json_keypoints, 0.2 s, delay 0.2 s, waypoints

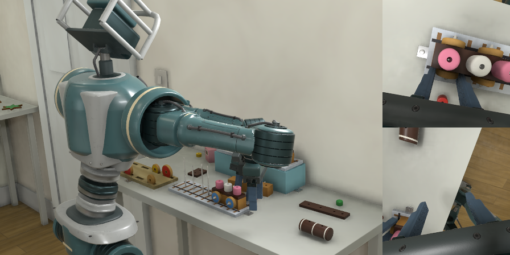R 311 -283 112, 0 0 -100, -82 -58 0, 70. L 418 -105 38, -26 -2 -96, -9 100 0, 38. Base. Camera -650 -1330 762, 56 78 -29, 80 -60 -6
{"right": {"points": [311.2, -282.6, 232.5, 347.9, -256.6, 112.5, 274.5, -308.6, 112.5]}, "left": {"points": [449.3, -102.1, 153.7, 415.0, -75.7, 38.1, 420.6, -133.8, 37.9]}, "base": [0.0, 0.0, 0.000]}

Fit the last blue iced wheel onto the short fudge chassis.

{"right": {"points": [311.1, -282.3, 232.6, 347.8, -256.2, 112.6, 274.4, -308.3, 112.6]}, "left": {"points": [449.4, -101.6, 153.8, 414.7, -70.1, 38.0, 421.5, -139.1, 38.0]}, "base": [0.6, 0.2, -0.001]}
